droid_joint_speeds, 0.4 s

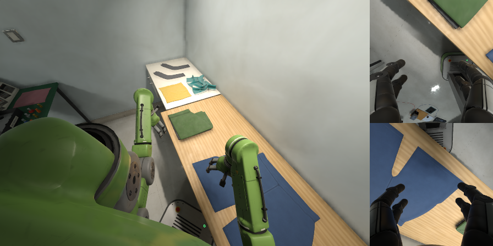R joints -31 -51 92 76 106 164 50, 332 -43 999, -1 0 -100, 5 100 0, 107, tips 18 -62 147, 18 62 147, -18 62 147, -18 -62 147. L joints 31 -30 90 54 64 -153 120, 400 394 994, 0 0 -100, -4 -100 0, 107, tips 18 62 147, 18 -61 147, -18 -61 147, -18 61 147. Torso joints 762. Base. Camera 99 35 1603, 56 28 -78, 45 -89 0

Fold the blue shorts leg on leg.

[0.34, 0.29, -0.08, -0.22, 0.01, -0.02, -0.01, 0.35, 0.000, 0.019, 0.000, 0.000, -0.038, 0.000, 0.000, -0.038, 0.000, 0.000, 0.038, 0.000, -0.30, 0.05, -0.12, 0.01, -0.12, 0.13, -0.05, 0.35, 0.000, -0.021, 0.000, 0.000, 0.037, 0.000, 0.000, 0.037, 0.000, 0.000, -0.037, 0.000, 0.001, 0.000, 0.000, 0.000]
